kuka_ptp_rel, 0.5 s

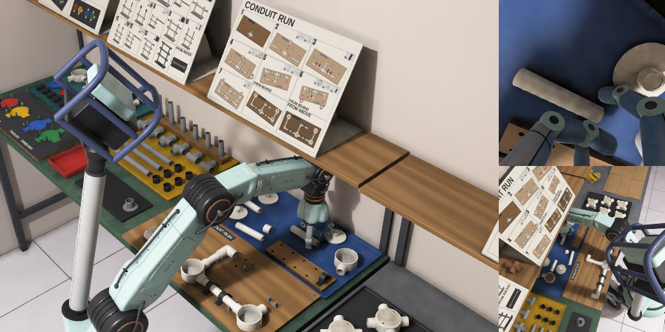R joints -14 26 66 -4 75 80, 583 131 21, 0 0 -100, 41 -91 0, 41, tips 0 26 108, 26 15 147, -26 15 146. Torso joints 17. Base. Camera -88 -1115 1294, 29 76 -58, 93 -36 0

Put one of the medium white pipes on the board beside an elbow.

GRIP(24.1)
SET_index({index_x -12.9, index_y -7.0, index_z 0.8})
SET_middle({middle_x 12.2, middle_y -7.6, middle_z -0.5})
